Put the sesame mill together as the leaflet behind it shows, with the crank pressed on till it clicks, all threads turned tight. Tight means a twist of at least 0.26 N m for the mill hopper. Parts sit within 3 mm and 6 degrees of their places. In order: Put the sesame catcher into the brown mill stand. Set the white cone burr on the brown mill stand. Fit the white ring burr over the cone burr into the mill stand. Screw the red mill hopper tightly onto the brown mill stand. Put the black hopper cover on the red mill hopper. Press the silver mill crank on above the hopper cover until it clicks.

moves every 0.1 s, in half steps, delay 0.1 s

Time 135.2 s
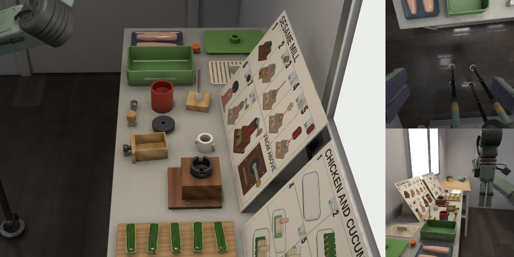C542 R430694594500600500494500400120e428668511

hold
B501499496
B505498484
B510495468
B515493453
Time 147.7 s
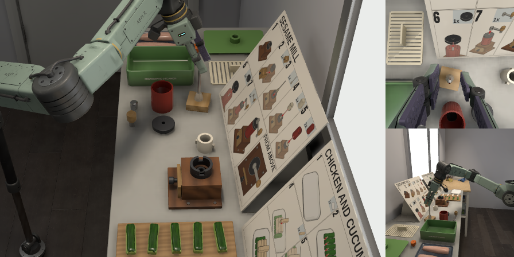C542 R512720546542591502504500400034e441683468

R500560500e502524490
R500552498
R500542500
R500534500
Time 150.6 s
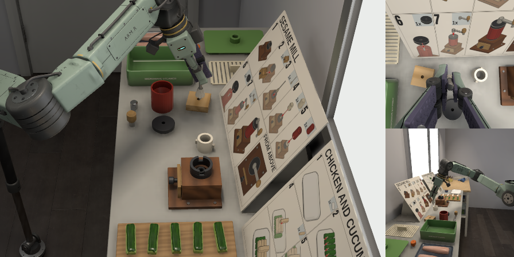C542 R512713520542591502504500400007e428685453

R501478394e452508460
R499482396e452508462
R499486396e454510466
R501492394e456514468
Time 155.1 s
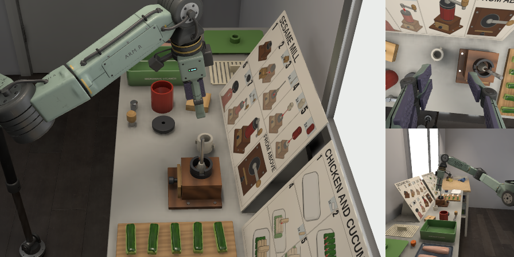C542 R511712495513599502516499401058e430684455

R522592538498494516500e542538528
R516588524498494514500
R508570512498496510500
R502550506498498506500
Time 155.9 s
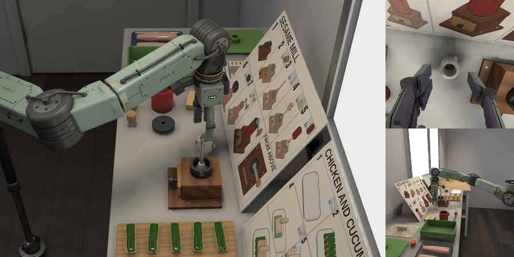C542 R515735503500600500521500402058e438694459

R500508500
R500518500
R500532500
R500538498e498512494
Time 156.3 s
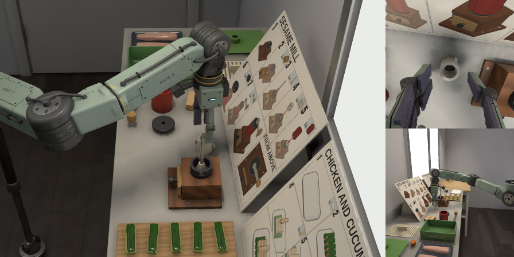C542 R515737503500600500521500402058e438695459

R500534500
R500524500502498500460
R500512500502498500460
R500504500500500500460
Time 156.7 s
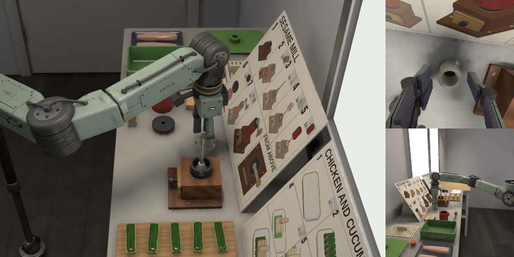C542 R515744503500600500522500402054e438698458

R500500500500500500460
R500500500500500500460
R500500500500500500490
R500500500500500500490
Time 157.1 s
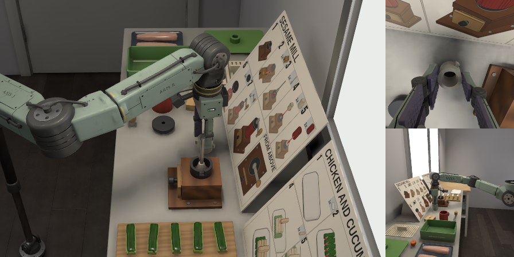C542 R515744503500600500522500402037e437698458

R500500500500500500490
hold
hold
R500498500
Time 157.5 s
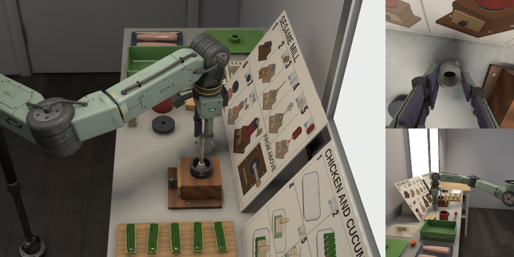C542 R515744503500600500522500402036e437698458

R500486498500492500500
R500472494500480500500
R498448486500460500500
R498430476500442500500e490452502
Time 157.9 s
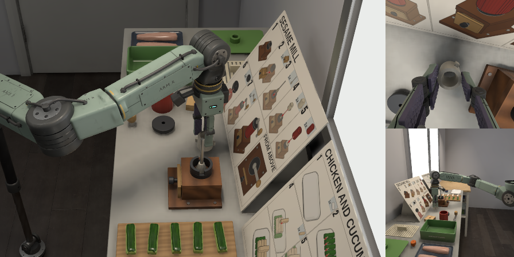C542 R515738501500600500536500407036e437696458

R498420466500430500500e484438502
R496422462498424500500e484450502
R496428460498420500500e490470502
R496432460500420500500e492476502
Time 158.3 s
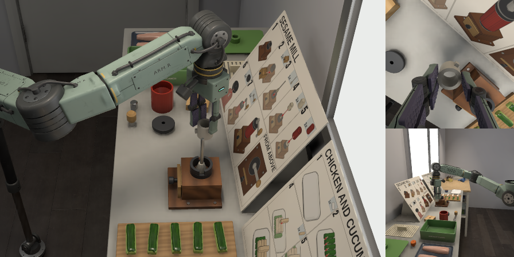C542 R514722494500600500579500438036e434686458

R496432458500420500500e494476504
R496434456500420500500e494476506
R496436452498420500500e494476506
R496436450498422500500e496474508
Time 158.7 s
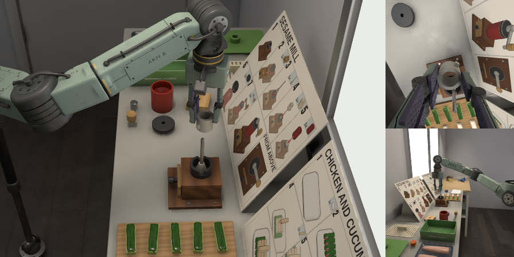C542 R513710486500600501599500484036e433682459

R496440446500424500500e496476508
R496446444500426500500e492476508
R496468446498438500500e490482502
R496492456498452500500e492492496
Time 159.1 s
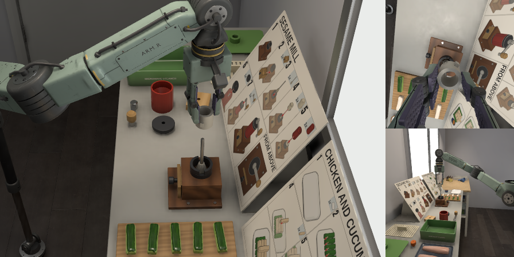C542 R512698474500600501593500537036e432677461

R498514472500466500500
R500524486500476500500
R500518496500486500500
hold
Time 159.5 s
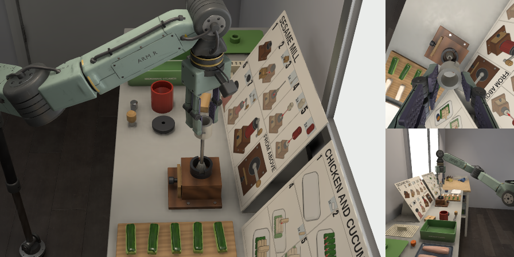C542 R512701469500600500582500557036e431678459

hold
hold
R500514502
R500530502500502498500
R500556500e484518476
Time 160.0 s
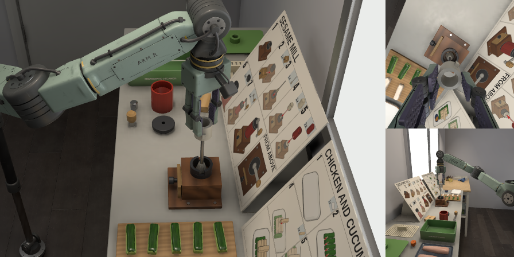C542 R512703470500600500582500558036e430680457

R500574500e478518472
R498578500e484522474
R500568500e488528478
R500550500e496524486
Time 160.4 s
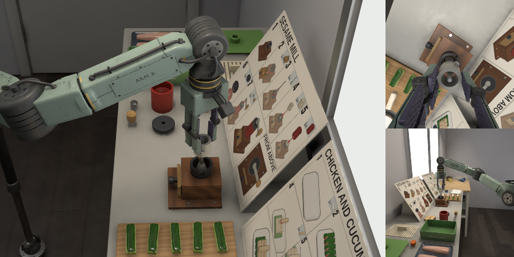C542 R511717469501600500582500557036e427685452

R500536500e500516492
R500528500
R500528500
R500526500
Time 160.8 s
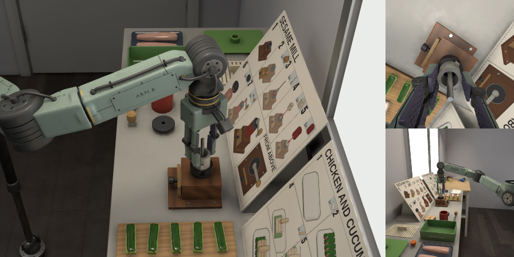C542 R512725469501600500582499557036e426688450

R500524500
hold
R500504500
hold
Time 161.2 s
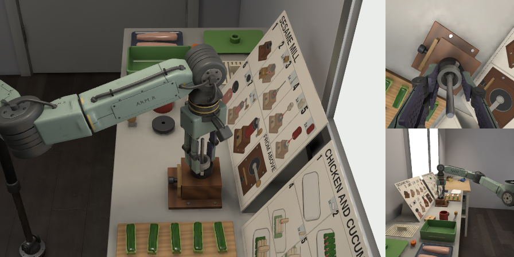C542 R512729469501600500582499557036e426690449

hold
R500502500500500500518
hold
hold
hold
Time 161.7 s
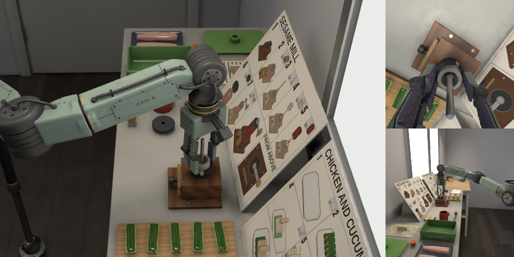C542 R512729469501600500582499557046e426690449

hold
hold
R500492500
R500480500
R496468514500500500525
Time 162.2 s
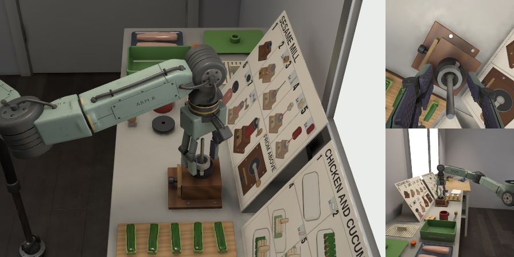C542 R512729469501600500582499557054e426690449

R488462536
R478466562e502476508
R470476588e500478508
R465488604e504484508
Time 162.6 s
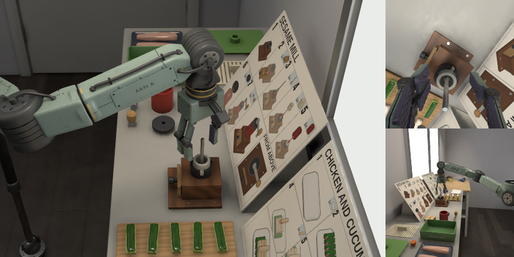C542 R509721478501600500582499557072e426685451

R465496608e508492510
R463502610e514494514
R463508610e518496518
R463510610e524492524
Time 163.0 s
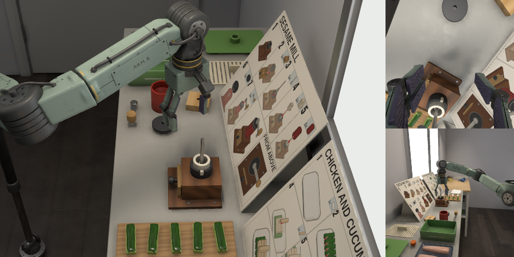C542 R501721501501600500582499557079e428683454

R465514606e526496526
R465516606e530496530
R465520606e534498536
R465522604e536498540
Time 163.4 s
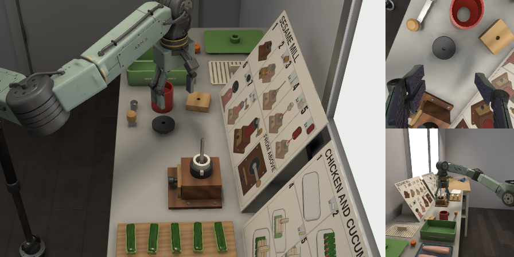C542 R494723520501600500582499557079e432683458

R469526596e534500540
R474526576e528502532
R484524548
R490518524
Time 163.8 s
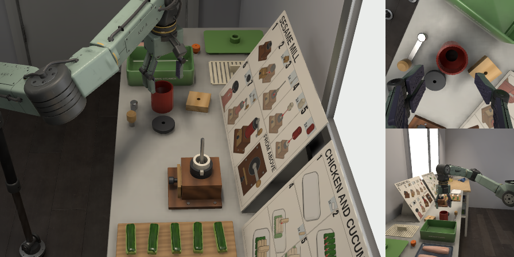C542 R488728540501600500582500557079e439682466

hold
R500500500500500502500
hold
hold
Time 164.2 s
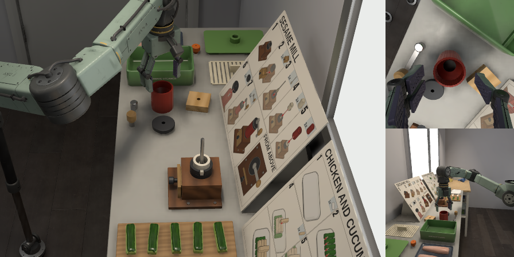C542 R487730543500600500582500557079e440683467

R500510500
R500522500
R502536500
R502542500
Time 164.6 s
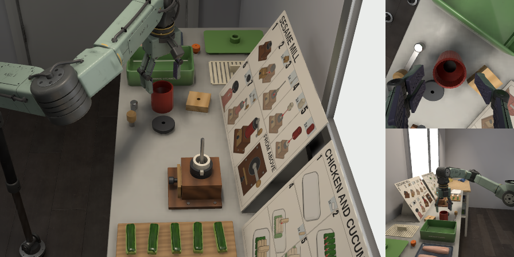C542 R487733543500600500582500557079e441685466

R500538500e502514496
R500526500e498504496
R500512500e498502496
hold
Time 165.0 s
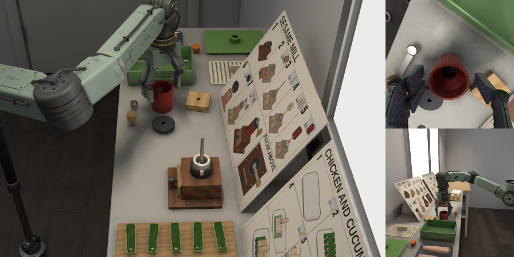C542 R487740543500600500582500557079e441687466

hold
R500500500500500500460
R500500500500500500460
R500500500500500500460
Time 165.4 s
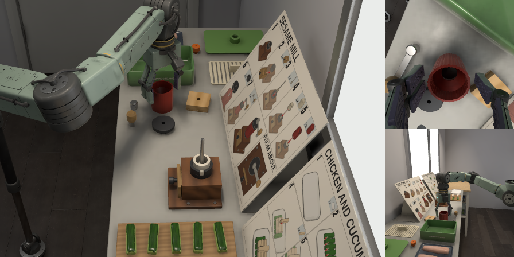C542 R487740543500600500582500557078e441688466

R500500500500500500460
R500500500500500500460
R500500500500500500460
R500500500500500500490
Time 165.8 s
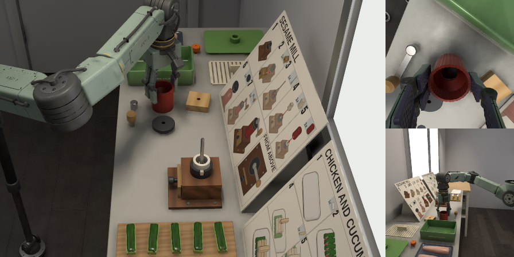C542 R487740543500600500582500557058e441688466

R500500500500500500490
R500500500500500500490
hold
R500498500500498500500
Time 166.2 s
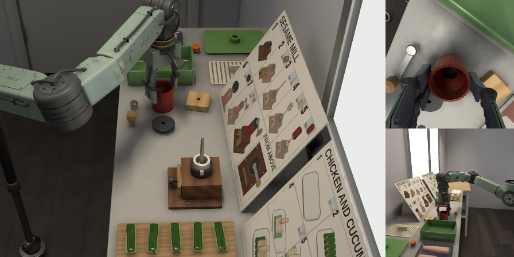C542 R487740543500600500582500557058e441688466

R500488496
R504474490500494500500
R510452470500488500500
R518434450500482500500
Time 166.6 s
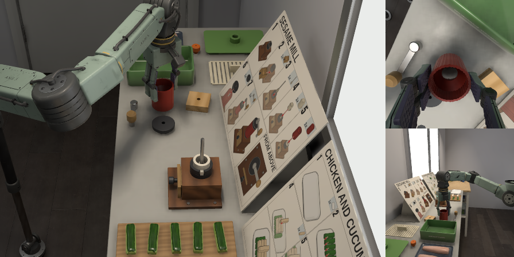C542 R488735541500600500579500561058e440686465

R524426432500478500500e472476478
R526428424500476500500e470474478
R528430418500474500500
R530432414500470500500
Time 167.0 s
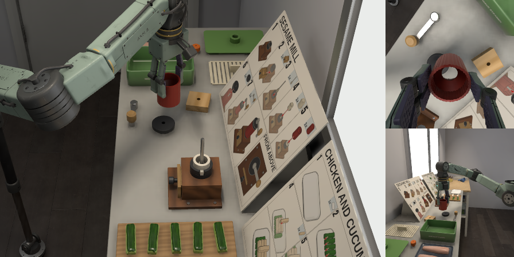C542 R492722527500600501570500572058e436683461

R530436412498470500500
R530438410498468500500e482484490
R531440408498468498500e484482494
R533442406498468498500e488482498
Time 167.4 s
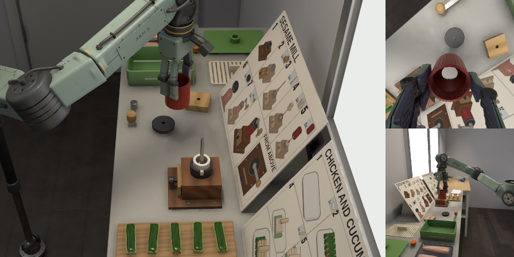C542 R498708509500600501552500585058e432681458

R533448406498470500500e486470504
R531450406500470500500e484460508
R533454400500470500500e492470512
R533464402498472498500e504484514
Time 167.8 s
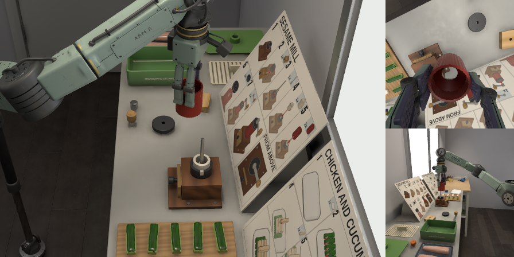C542 R505697489499600501532499595058e429675459

R532484410498476498500e508494512
R528502422498482498500
R520518450498488498500
R510526476498492500500
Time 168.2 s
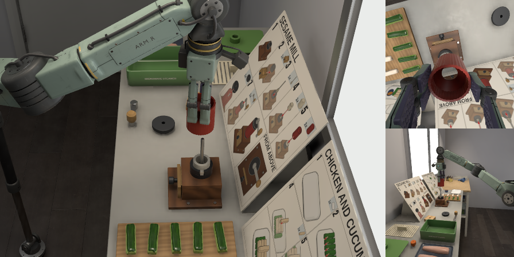C542 R511694471500600501517499599058e430673461

R504522494
hold
hold
hold
hold
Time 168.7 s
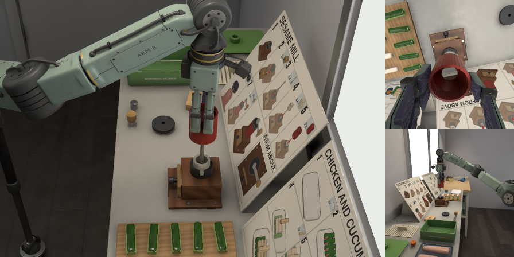C542 R512698469500600500515500599058e431675460

hold
R500500502
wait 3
R500512500
R500530500
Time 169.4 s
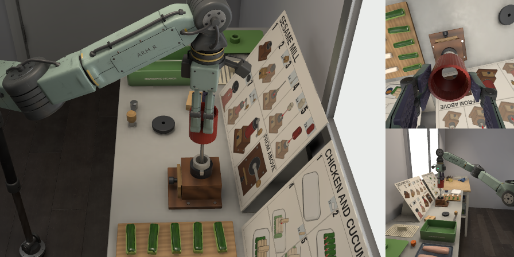C542 R512698470500600500515500599058e431675460

R500558500
R500576498e486536468
R500578500e488534472
R500568500e488532476
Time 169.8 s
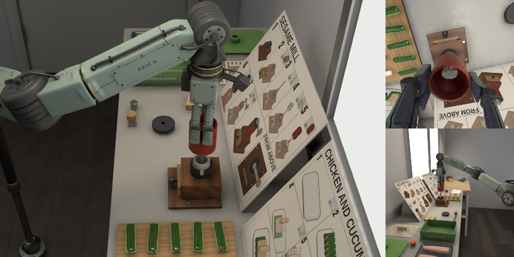C542 R512710470500600500515500599058e429682454

R500550500
R500534500
R500524500
R500522500
